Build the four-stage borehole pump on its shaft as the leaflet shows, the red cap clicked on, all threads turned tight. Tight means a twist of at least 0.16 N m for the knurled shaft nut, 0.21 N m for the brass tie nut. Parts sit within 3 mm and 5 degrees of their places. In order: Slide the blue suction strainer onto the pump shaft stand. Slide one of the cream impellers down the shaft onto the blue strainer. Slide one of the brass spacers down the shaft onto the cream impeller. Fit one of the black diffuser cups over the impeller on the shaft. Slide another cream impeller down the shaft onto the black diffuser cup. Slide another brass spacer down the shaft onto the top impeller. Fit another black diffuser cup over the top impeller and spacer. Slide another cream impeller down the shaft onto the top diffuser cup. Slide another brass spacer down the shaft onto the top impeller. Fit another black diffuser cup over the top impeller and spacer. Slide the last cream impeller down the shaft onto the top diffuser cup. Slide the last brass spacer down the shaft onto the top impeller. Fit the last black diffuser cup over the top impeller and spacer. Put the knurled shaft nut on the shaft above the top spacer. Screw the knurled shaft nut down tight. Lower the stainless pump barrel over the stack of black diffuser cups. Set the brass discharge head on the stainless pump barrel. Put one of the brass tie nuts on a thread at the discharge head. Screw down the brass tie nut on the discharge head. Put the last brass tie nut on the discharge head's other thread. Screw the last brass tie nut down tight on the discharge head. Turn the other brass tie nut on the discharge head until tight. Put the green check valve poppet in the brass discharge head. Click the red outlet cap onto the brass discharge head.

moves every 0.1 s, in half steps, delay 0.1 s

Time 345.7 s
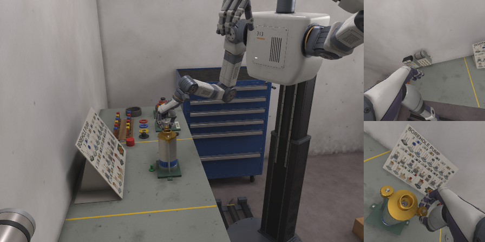C522 R482645581500600499400500496016t510531623i526561625m506564625r490543556l478542551e558622643 L539521466500600500579500561096t515512623i521394624m504394625r487393622l472396602e626511450

hold
R498500506t515532486m499483492
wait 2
Rt507517494i497492497m501491496
Rt499500500i500499500m501500500
Rt499498500i500502500m501502500
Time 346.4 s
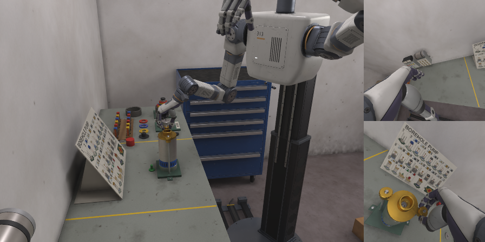C522 R482645581500600499400500497017t512530624i526562625m505564625r490543556l478542551e558623643 L539521466500600500579500561096t515512623i521394624m504394625r487393622l472396602e626511450

R498500506t499496500i500504500m500504500
Rt501491500i500509500m500510500r500499502l500499501
Rt503491500i499510500m500507500r500497503l500500503
Rt503495500i498507500m501504500r500498506l500499503
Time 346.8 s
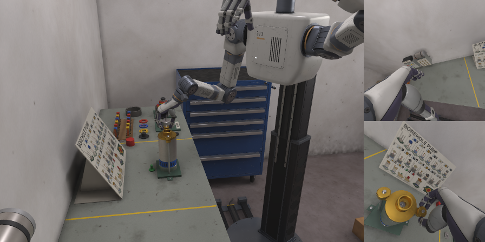C522 R482645582500600499400500498032t511523624i526569625m505571625r490542557l478541552e558623643 L539521466500600500579500561096t515512623i521394624m504394625r487393622l472396602e626511450

Rt502499500i498502500r500499504l501498506
Rt501501500r500500503
Rr500500502l500500503
Rr500500502l500500502
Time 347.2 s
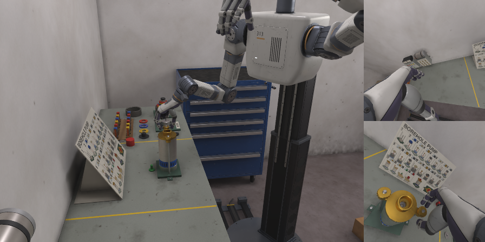C522 R482645581500600500400500498037t514521624i524573625m506573625r490540562l479539558e558623642 L539521466500600500579500561096t515512623i521394624m504394625r487393622l472396602e626511450

Rt501500500r500500502
Rr500500502
R500500500500498500500t501499500r500500502
R500500500500480500500t501504500i499498500m500498500
R500500500500458500500t500502500i500498500m500499500e476476557
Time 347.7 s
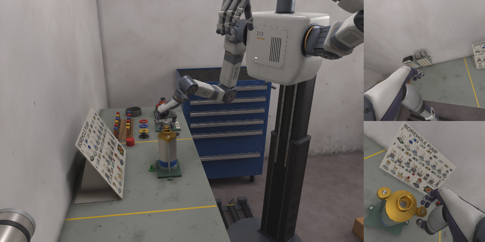C522 R482645581500600499400500497037t515520624i524573625m506573625r490540565l478539559e557622644 L539521466500600500579500561096t515512623i521394624m504394625r487393622l472396602e626511450

R499500502500434500500t500506499i500497499m500497499
R499500502500418500500t500499500i501500500m500499500
R499500502498424499500i500501500m500501500
R499498502498440499500t500498501m500501501
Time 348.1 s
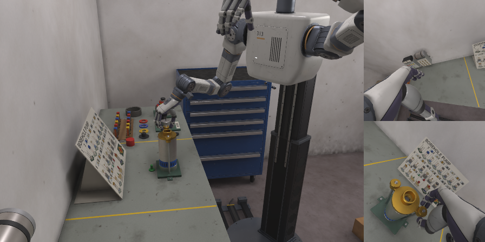C522 R482645581500600500412500452032t515524624i524571625m506570625r490540566l478539559e548613661 L539521466500600500579500561096t515512623i521394624m504394625r487393622l472396602e626511450

R501498498498466499500
hold
Ri501499500
R506498496500498500500
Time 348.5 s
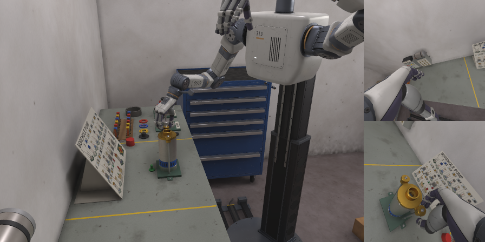C522 R481645582500600500424500435034t515522624i523572625m506571626r490540566l478539559e545609666 L539521466500600500579500561096t515512623i521394624m504394625r487393622l472396602e626511450

hold
hold
R504500495498500499500i502498501
hold
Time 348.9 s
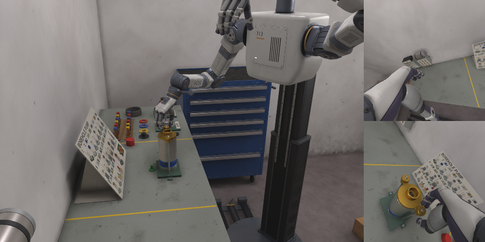C522 R481645582500600500424500435034t515522624i523571626m506571626r490540566l478539559e545609666 L539521466500600500579500561096t515512623i521394624m504394625r487393622l472396602e626511450

hold
R507500492i502499500
R511500489t500505500i502491499m500494500
Ri501492499
R511500489t500505500i501492499m500494500
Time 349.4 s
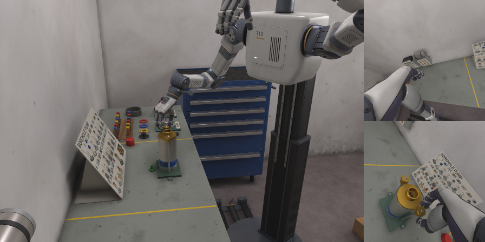C522 R481645582499600500424499435027t515526624i523569626m506567626r490540566l478539559e545609666 L538521467500600500579500561096t515512623i521394624m504394625r487393622l472396602e626511450

Rt500504500i501491499m500494500
Rt500499500i501497499m500494500
Ri501497499m500494500
Rm500494500
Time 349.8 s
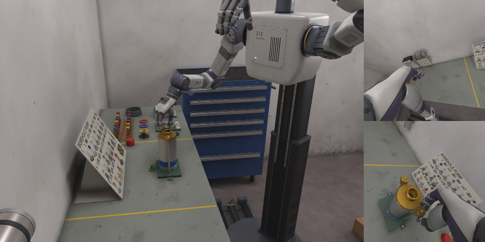C522 R481645582499600500424499435024t515526625i522568626m506561626r490540566l478539559e545609665 L538521466500600500579500561096t515512623i521394624m504394625r487393622l472396602e626511450

Rt501509498i501492498m500496498
Rt502522494i500486497m499491495r500501498l501500498
Rt504533487i499480493m499485491r500500497
Rt505535486i499483494m499483491r500500497l501500497
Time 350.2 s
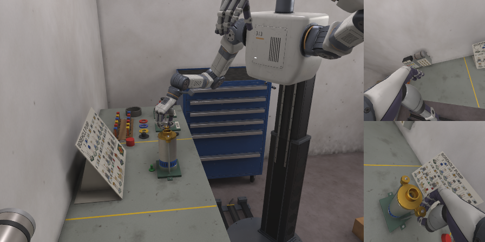C522 R481645581500600500424500435017t513529624i523563625m506560626r490540564l479539558e545609665 L539521466500600500579500561096t515512623i521394624m504394625r487393622l472396602e626511450

Rt506533486m499482490r500500497
Rr500500497l501500498
R509498493500506500500m501484491r500500497l500500498
R507498492500512500500t507532486i497482493m503491495r500500497l500500498
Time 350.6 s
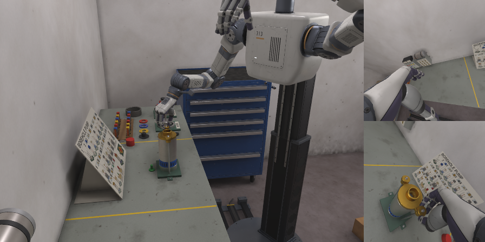C522 R481645582499600500423499436013t513531623i524564625m503554623r490540561l479539555e545609665 L539521467500600500579500561096t515512623i521394624m504394625r487393622l472396602e626511450

R508498490499516497500
R511498489499516497500r500501498l500501498
R511498489500516500500
R509498489500518500500
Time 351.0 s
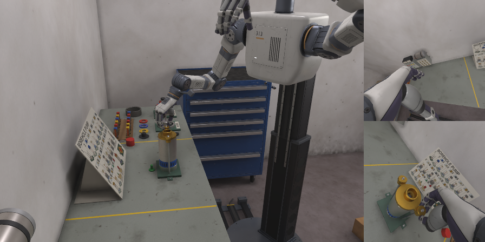C522 R481645582500600500417500444013t512532623i524564625m506556623r490541558l479540553e548612663 L538521467500600500579500561096t515512623i521394624m504394625r487393622l472396602e626511450

R509498489498518499500t509530487i496481493r500501498l500501499
R509498489498518499500
R509498489498518499500t511531487l500501499
R509498489501518498500t512531487r499502499
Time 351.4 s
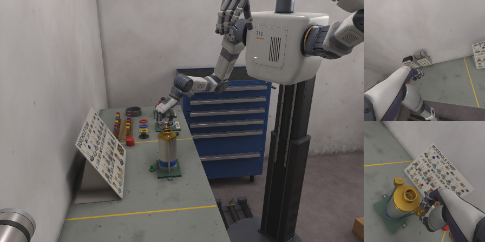C522 R481645582500600500411499454014t510532623i524564625m506557624r490541556l478541552e550615659 L538521467500600500579500561096t515512623i521394624m504394625r487393622l472396602e626511450

R508498490501518498500
R508498490498518499500
R509498489498518499500t514531486i498480492
R509498489498518499500
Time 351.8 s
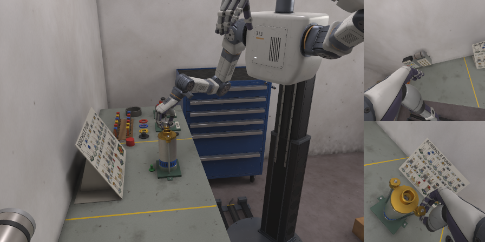C522 R481645582500600500406500465013t510533623i523564625m506557624r490543556l478542551e553617655 L538521467500600500579500561096t515512623i521394624m504394625r487393622l472396602e626511450

R510498487500516500500
R510498487500516500500
R508498486498518499500t516530486i496479491m499489495
R508498486498518499500
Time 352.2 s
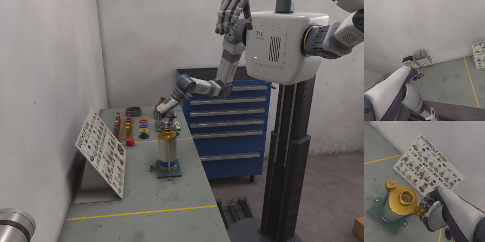C522 R481645582499600500403499476012t509533623i525563625m506556624r490543556l478542551e555619651 L538521467500600500579500561096t515512623i521394624m504394625r487393622l472396602e626511450

R508498486498518499500
R508498486499516497500t518530486
R509498484498510499500i496479491m500492496
Rt518529486i495477490m501497499
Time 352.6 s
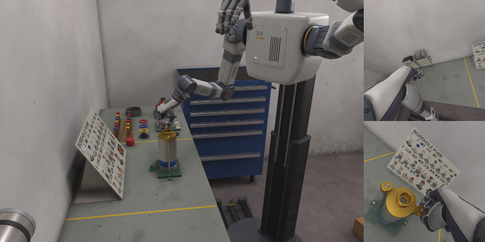C522 R481645583500600500401500486007t510535622i525564625m505551622r490543556l478542551e556621648 L539521467500600500579500561096t515512623i521394624m504394625r487393622l472396602e626511450

hold
hold
Rt510515495i501487496m500499500
Rt499500500i502498500m499500500
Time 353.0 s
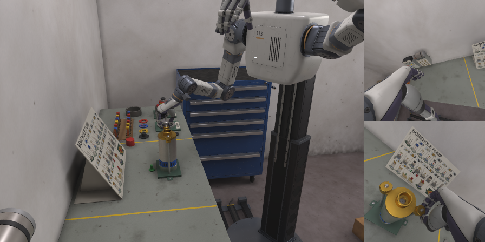C522 R481645583499600500401499486008t510535622i520564625m506551622r490543556l478542551e556621648 L539521467500600500579500561096t515512623i521394624m504394625r487393622l472396602e626511450

Rt500498500i502502500m500502500
Rt500496500i502504500m500504500
Rt503489501i502510500m500515501r500499502l500499501
Rt506486502i502512500m501520502r501497503l500500503
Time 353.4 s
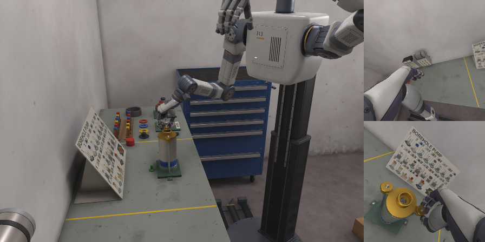C522 R482645582500600500401500486018t509530622i523570625m505555622r490543556l478541551e556621648 L539521467500600500579500561096t515512623i521394624m504394625r487393622l472396602e626511450

R502496484t505490502i501506500m501524503r500499505l500499504
Rt503496501i500498500m502518502r500499504l501497504
Rm501504501l501498504
R499500502500502500500t501501500m500496501r500500502l501499504
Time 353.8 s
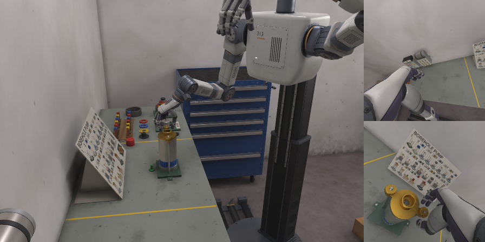C522 R482645580500600500401500486042t514520624i524574625m507580625r490541561l478539556e556621647 L539521465500600500579500561096t515512623i521394624m504394625r487393622l472396602e626511450

R500500504r500500502
Rm500496500r500500502
Rr500500502
Rr500500502
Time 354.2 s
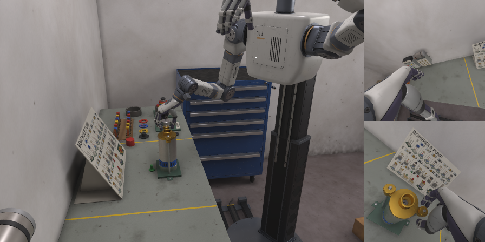C522 R482645581500600499401500486037t515521624i524573625m506573625r490541564l479539559e556621647 L539521466500600500579500561096t515512623i521394624m504394625r487393622l472396602e626511450

Rr500500502
R500500500500496500500i500499500
R500500500500480500500t501505499i500497499m500497499
R500500500500458500500t501500500i500499500m500499500
